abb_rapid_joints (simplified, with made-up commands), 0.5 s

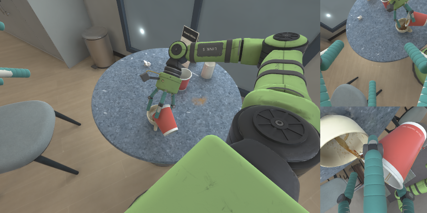R joints 78 78 -95 106 -48 75 -83, 344 -242 854, -27 68 -68, -96 -21 17, 78. L joints 80 30 -36 111 -85 88 4, 442 5 1147, 21 -75 -63, -96 -27 0, 102. Torso joints 645. Camera 106 -49 1306, 45 -39 -80, -66 -76 0
T_ROB_R: MoveAbsJ [78.4,78.2,-94.6,106.1,-48.0,74.9,-82.8], v10, fine, tool0;
T_ROB_R: g_MoveTo 77.9;
T_ROB_L: MoveAbsJ [79.6,30.2,-35.7,111.0,-84.7,87.6,4.3], v10, fine, tool0;
T_ROB_L: g_MoveTo 102.0;
Set_torso [645.4];

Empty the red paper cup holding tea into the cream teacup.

T_ROB_R: MoveAbsJ [76.7,75.1,-95.1,99.8,-42.9,78.1,-81.2], v60, fine, tool0;
T_ROB_R: g_MoveTo 76.9;
